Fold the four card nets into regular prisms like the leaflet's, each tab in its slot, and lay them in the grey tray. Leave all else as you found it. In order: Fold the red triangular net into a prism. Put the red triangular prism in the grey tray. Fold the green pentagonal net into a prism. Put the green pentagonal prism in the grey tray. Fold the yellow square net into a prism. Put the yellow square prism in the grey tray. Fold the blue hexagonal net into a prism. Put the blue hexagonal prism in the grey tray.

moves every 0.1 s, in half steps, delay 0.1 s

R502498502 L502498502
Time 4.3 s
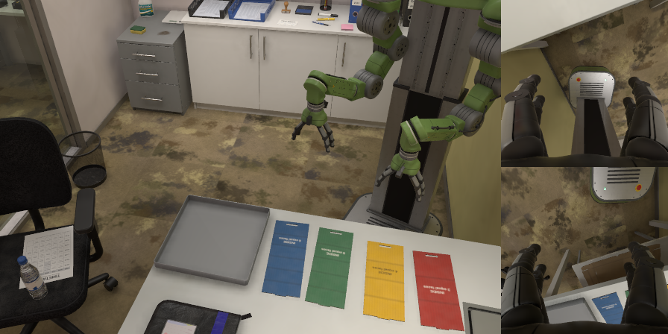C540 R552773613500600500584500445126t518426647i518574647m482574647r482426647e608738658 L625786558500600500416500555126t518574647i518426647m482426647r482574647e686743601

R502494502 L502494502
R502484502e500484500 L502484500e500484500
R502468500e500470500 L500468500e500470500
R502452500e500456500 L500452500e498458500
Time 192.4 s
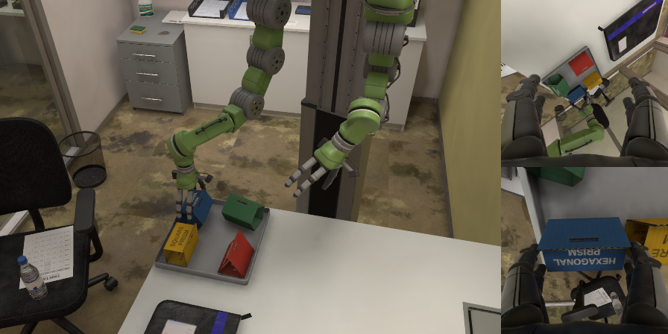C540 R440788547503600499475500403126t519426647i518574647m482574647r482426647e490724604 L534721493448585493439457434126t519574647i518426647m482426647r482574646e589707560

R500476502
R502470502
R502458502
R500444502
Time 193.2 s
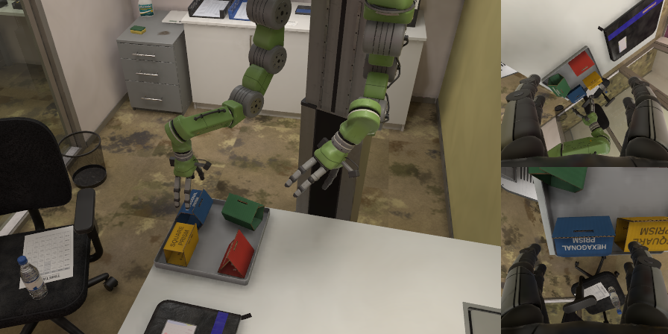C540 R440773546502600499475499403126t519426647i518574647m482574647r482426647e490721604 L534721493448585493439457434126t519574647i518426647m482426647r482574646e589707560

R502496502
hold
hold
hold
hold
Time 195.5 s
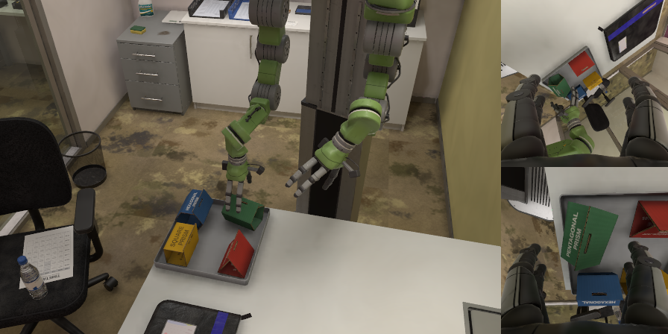C540 R483779545499600501476501403126t519426647i518574647m482574647r482426647e507725618 L535721493448585493439457434126t519574647i518426647m482426647r482574646e589707560

R500554502
R500550502
R500542502
R502532502
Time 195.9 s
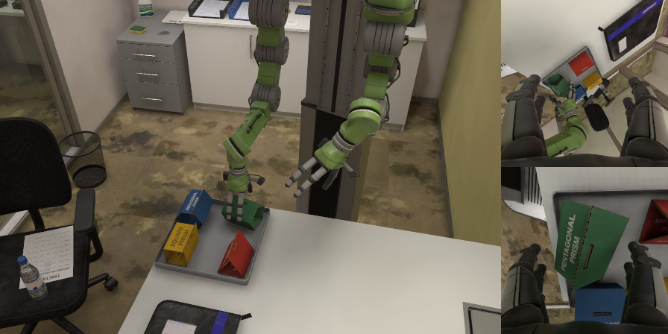C540 R483791545500600501476501403126t519426647i518574647m482574647r482426647e508727618 L535721493448585493439457434126t519574647i518426647m482426647r482574646e589707560

R500516496
R498506492
R496498484
R496498480
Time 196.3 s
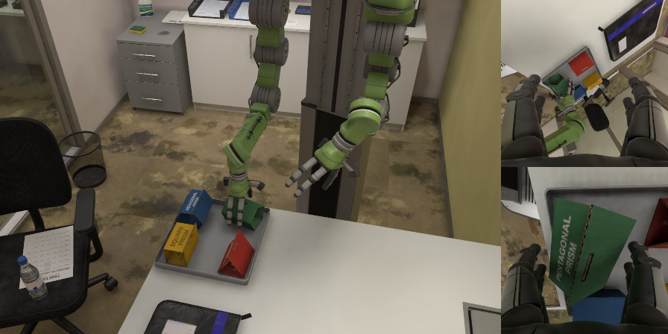C540 R483795544500600501476500403126t519426647i518574647m482574647r482426647e507727617 L535721493448585493439457434126t519574647i518426647m482426647r482574646e589707560

R494498478
R494498480
R494498482
R496498488
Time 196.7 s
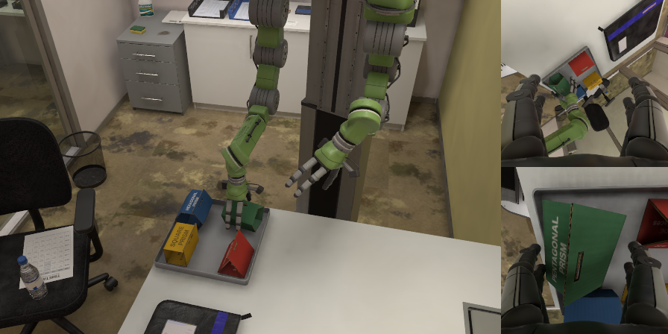C540 R482795540500600500476500403126t519426647i518574647m482574647r482426647e506727613 L535721493448585493439457434126t519574647i518426647m482426647r482574646e589707560

R498498494
hold
hold
R502496508
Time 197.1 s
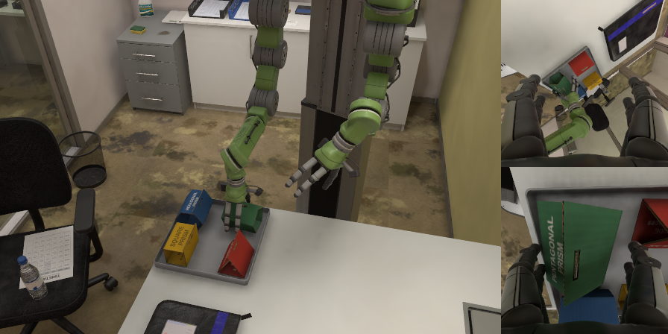C540 R481795538500600500476500403126t519426647i518574647m482574647r482426647e505726611 L535721493448585493439457434126t519574647i518426647m482426647r482574646e589707560

R504488514
R506470518
R506448518
R504430512e502496508
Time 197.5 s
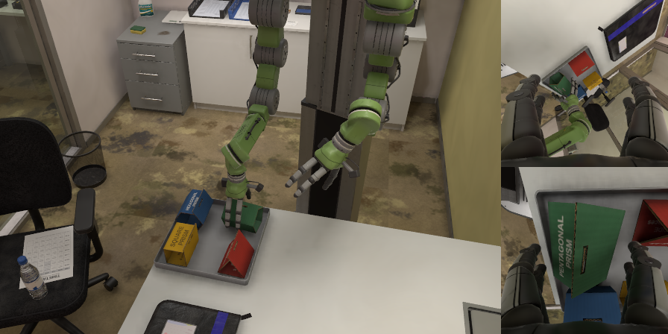C540 R482791540500600500476500403126t519426647i518574647m482574647r482426647e506726613 L535721493448585493439457434126t519574647i518426647m482426647r482574646e589707560

R500420506498500500500e500494502
R492412500490500506500e504494510
R486406500482500514500e508494522
R484402500476500517500
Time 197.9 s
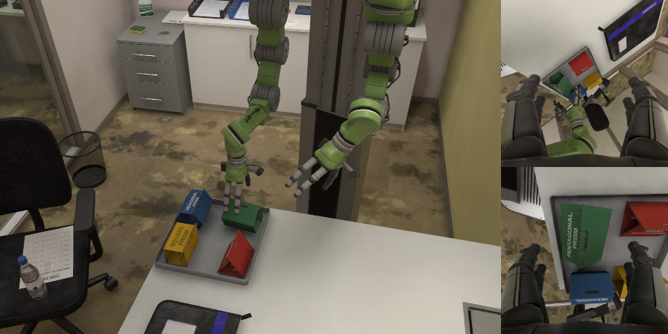C540 R481774541497600495476494403126t519426647i518574647m482574647r482426647e507725616 L535721493448585493439457434126t519574647i518426647m482426647r482574646e589707560

R484404500474500517500
R486418500478500516500
R490438500484500512500
R494466500492500508500
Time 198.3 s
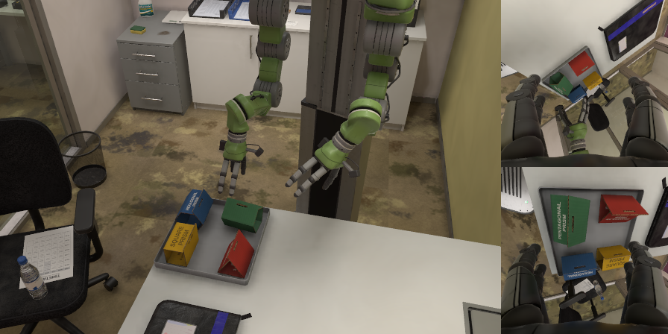C540 R478756540486596478478475406126t519426647i518574647m482574647r482426647e509724622 L535721493448585493439457434126t519574647i518426647m482426647r482574646e589707560

R498488500
hold
hold
hold
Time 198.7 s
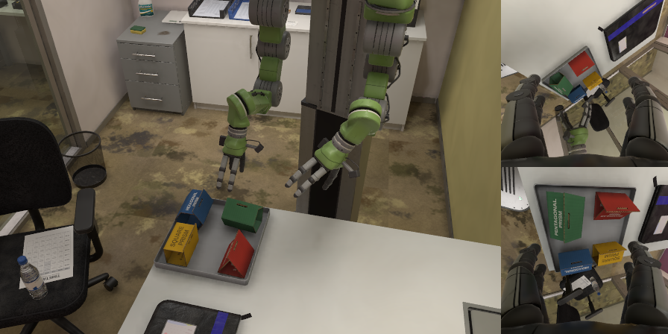C540 R477754540484596476478473406126t519426647i518574647m482574647r482426647e509724622 L535721493448585493439457434126t519574647i518426647m482426647r482574646e589707560

hold
hold
R500498502
hold
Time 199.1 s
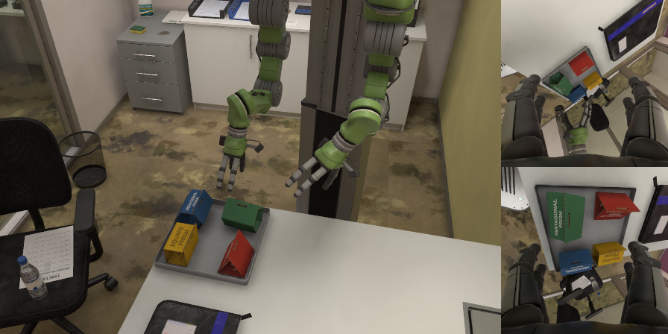C540 R477754540484596476478473406126t519426647i518574647m482574647r482426647e509724622 L535721493448585493439457434126t519574647i518426647m482426647r482574646e589707560

hold
hold
hold
hold
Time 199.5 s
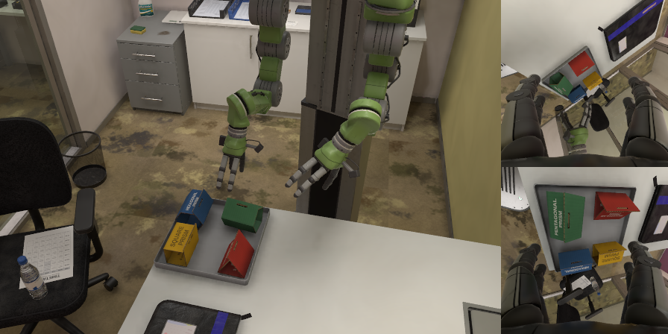C540 R477753540484596476478473406126t519426647i518574647m482574647r482426647e509724622 L535721493448585493439457434126t519574647i518426647m482426647r482574646e589707560

hold
hold
hold
hold
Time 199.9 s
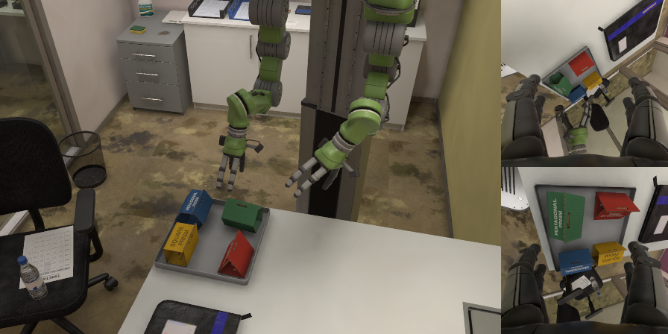C540 R477753540484596476478473406126t519426647i518574647m482574647r482426647e509724622 L535721493448585493439457434126t519574647i518426647m482426647r482574646e589707560

done
